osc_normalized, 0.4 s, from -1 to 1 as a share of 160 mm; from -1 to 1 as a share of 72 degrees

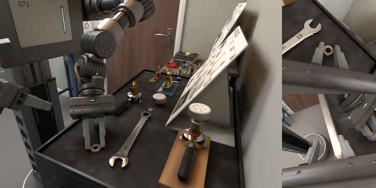R 420 -215 102, -7 74 -67, 100 10 0, 46. L 565 -170 16, 57 -50 -66, -66 -75 0, 24. Camera 845 -392 337, -49 74 -46, 82 57 4

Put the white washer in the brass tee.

[0.000, 0.000, 0.000, 0.000, 0.000, 0.000, 0.16, -0.008, 0.044, 0.168, 0.000, 0.000, 0.000, 0.64]
